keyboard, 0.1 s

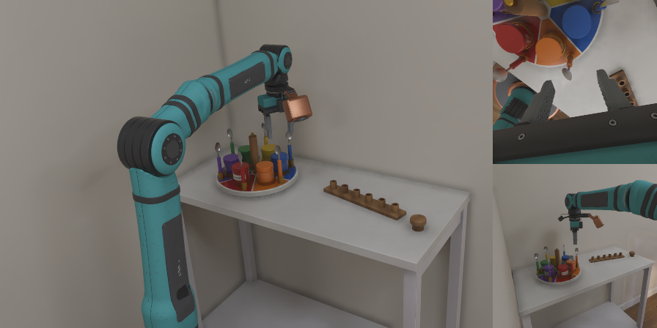R 34 641 1588, -1 100 0, 92 1 38, 60. Base. Camera 1690, -5 42 91, 99 11 0

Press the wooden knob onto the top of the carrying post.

> d18 f5 s16
